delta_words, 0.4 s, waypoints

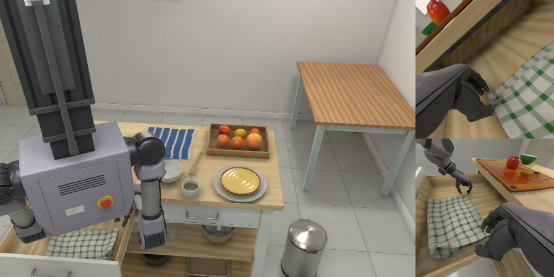R -387 1330 1160, -24 89 -38, -71 10 69, 36, tips 15 22 124, 23 72 126, 5 72 125, -11 40 66, -27 38 60. L -743 1439 1201, 0 100 -3, -7 -3 -100, 31, tips 15 -24 124, 23 -71 125, 5 -70 125, -11 -40 66, -27 -37 60. Base. Camera 1452, 1 58 81, 100 -2 0

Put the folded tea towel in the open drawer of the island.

R right 0 tipaway 0t500500500i500499500m500500500r500501500l500500500 L left 2 up 3 away 27 tipaway 7 close 1t500500500i500500500m500500500r500500500l500500499 B500500500
